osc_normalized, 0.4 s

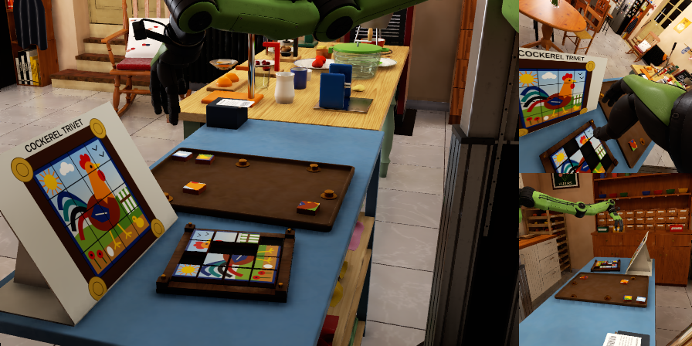R 320 -738 311, 1 0 -100, -87 -49 0, 55, tips 15 11 124, 24 82 125, 6 82 125, -10 41 66. Base. Camera 1330 -474 605, -92 -9 -37, -10 99 1

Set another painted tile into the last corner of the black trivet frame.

[-0.005, -0.005, 0.004, 0.000, 0.000, 0.000, -0.16, 0.000, 0.000, 0.000, 0.000, 0.000, 0.000, 0.000, 0.000, 0.000, 0.000, 0.000, 0.000, -0.281, -0.009, 0.103]
